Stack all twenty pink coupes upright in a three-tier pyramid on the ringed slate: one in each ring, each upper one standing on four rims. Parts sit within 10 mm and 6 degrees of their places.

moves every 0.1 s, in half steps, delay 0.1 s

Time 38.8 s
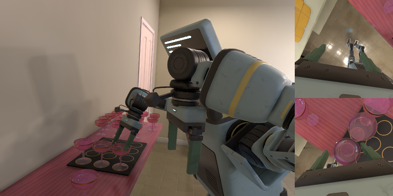C508 R472581460461589476447500585101e486538549 L522548358499600500479500598110e577521311

R467470416
R467482403e472480404
R468494399e477486400
R470504398e482496402
R468512399e487504400
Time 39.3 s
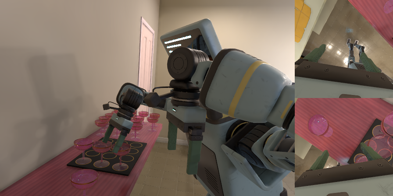C508 R463576434462589476447500585101e479534523 L522548358500600500479500598110e577521311

R468516399e494508400
R468518401e499512404
R470520411e505512413
R473518427
R482510451
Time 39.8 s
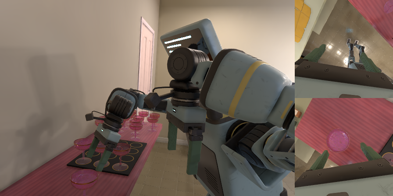C508 R454581409462589477447500585101e479537498 L522548358500600500479500598110e577521311

R490506474
R494502489
hold
hold
hold
hold
